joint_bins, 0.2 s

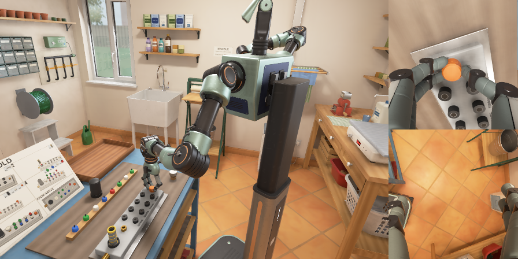R joints 1 119 137 -95 60 -59, 432 -370 444, 41 -15 -90, 32 -90 29, 126, tips 0 -75 146, 12 74 147, -12 74 147. L joints -25 43 111 39 -81 21, 303 396 65, 0 0 -100, -99 -11 0, 17, tips 0 18 144, 12 -15 146, -12 -18 146. Torso joints 907. Base. Camera -431 908 745, 62 -68 -39, -73 -69 3

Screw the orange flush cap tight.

128 128 128 128 128 128 255 128 128 128 128 128 128 128 128 128 128 128 128 129 128 107 5 128 128 128 128 128 128 128 128 128 128 128 128 128
